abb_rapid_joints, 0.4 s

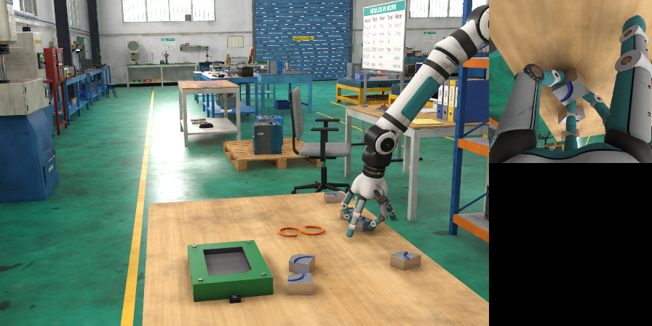R joints 29 39 104 -18 30 63, 539 -305 21, 5 -21 -98, 23 -95 21, 43, tips 0 -30 145, 103 -34 137, 16 24 145, -16 25 145, -103 -34 137. Torso joints 669. Base. Camera 1524 820 520, -46 -86 -21, -88 48 -2
MoveAbsJ [28.5,39.1,103.6,-18.3,30.3,63.2], vmax, fine, tool0;
g_MoveTo 42.5;
Set_thumb [0.0,-30.0,145.3];
Set_index [103.5,-33.7,137.2];
Set_middle [15.5,24.2,145.2];
Set_ring [-15.6,24.5,144.9];
Set_little [-103.5,-33.7,137.2];
Set_torso [669.2];
Set_base [0.0,0.0,0.0];

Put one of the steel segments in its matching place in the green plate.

MoveAbsJ [28.4,38.7,103.7,-18.4,30.5,63.3], vmax, fine, tool0;
g_MoveTo 27.5;
Set_thumb [0.0,-14.7,138.7];
Set_index [96.9,-31.6,141.5];
Set_middle [11.0,12.1,140.2];
Set_ring [-11.6,12.4,140.9];
Set_little [-96.9,-31.6,141.5];
